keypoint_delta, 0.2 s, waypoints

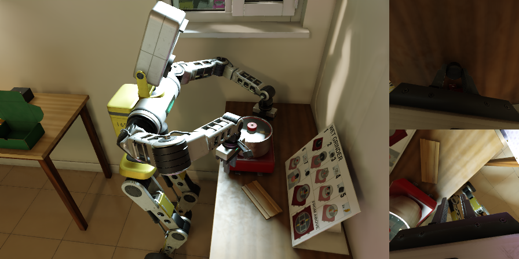R 86 790 703, 0 100 0, -66 0 -75, 30. L 305 969 1135, 0 100 0, 84 -1 -55, 35. Base. Camera 1012, -4 65 76, 100 6 0

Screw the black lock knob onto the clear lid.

L500490500491500505508500494 B500500500
